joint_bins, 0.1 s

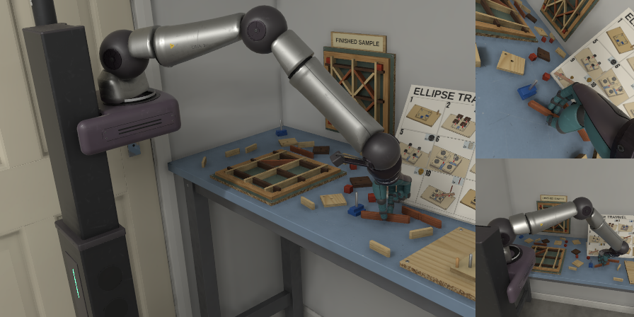R joints 56 82 -7 53 -121 -59 55, 466 -440 903, 6 3 -100, 88 48 6, 10, tips 15 34 125, 24 60 125, 7 59 126, -10 40 66, -21 39 60. Torso joints 888. Base. Camera -475 -1225 1508, 53 78 -35, 81 -59 -8

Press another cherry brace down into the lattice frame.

128 128 128 128 128 128 128 0 128 129 128 128 128 128 128 127 128 128 128 128 128 128 128 128 128 128 128
